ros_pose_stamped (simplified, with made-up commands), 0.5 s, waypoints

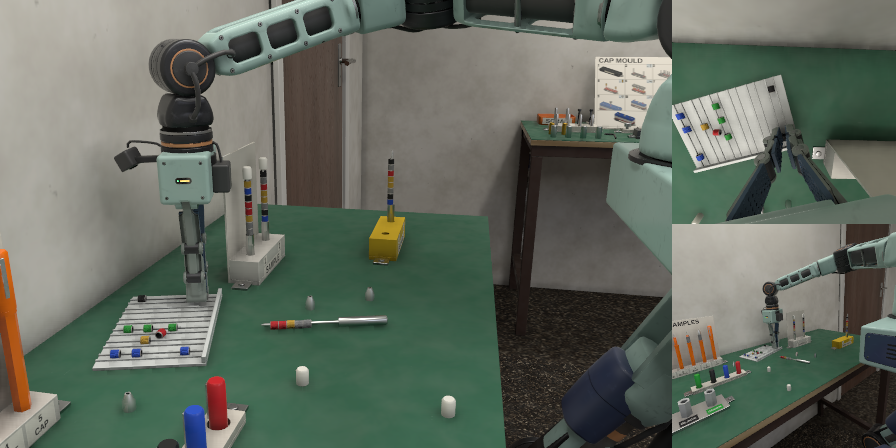R 621 3 26, 0 0 -100, 27 -96 0, 8. Base. Camera 298 717 340, 18 -94 -29, -98 -18 0
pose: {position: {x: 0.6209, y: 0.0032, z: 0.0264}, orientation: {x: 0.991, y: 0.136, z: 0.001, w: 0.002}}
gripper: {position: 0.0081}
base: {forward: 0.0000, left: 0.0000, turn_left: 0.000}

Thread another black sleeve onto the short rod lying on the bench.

pose: {position: {x: 0.5736, y: 0.0398, z: 0.0430}, orientation: {x: 0.990, y: 0.138, z: 0.001, w: 0.003}}
gripper: {position: 0.0003}
base: {forward: 0.0001, left: 0.0002, turn_left: 0.000}
